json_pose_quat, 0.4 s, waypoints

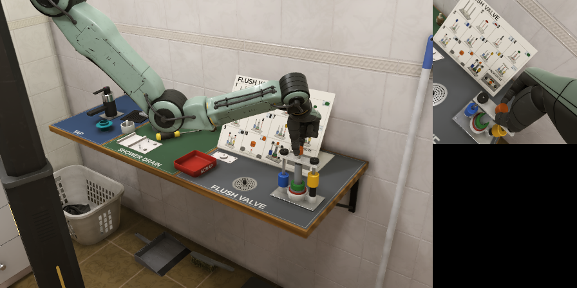R 612 -316 187, -1 0 -100, 88 47 -1, 10, tips 20 34 149, 21 73 150, 9 54 76, -13 51 67. Base. Camera -185 -1135 802, 46 75 -47, 84 -55 -6
{"arm": {"position": [0.612, -0.316, 0.187], "rotation": [0.002, -0.515, -0.857, 0.003], "gripper": 0.010, "thumb": [0.020, 0.034, 0.149], "index": [0.021, 0.073, 0.150], "middle": [0.009, 0.054, 0.076], "ring": [-0.013, 0.051, 0.067]}, "base": [0.000, 0.000, 0.000]}

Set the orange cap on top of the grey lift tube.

{"arm": {"position": [0.612, -0.316, 0.180], "rotation": [0.001, -0.515, -0.857, 0.003], "gripper": 0.000, "thumb": [0.022, 0.047, 0.146], "index": [0.023, 0.061, 0.147], "middle": [0.009, 0.053, 0.077], "ring": [-0.013, 0.051, 0.068]}}
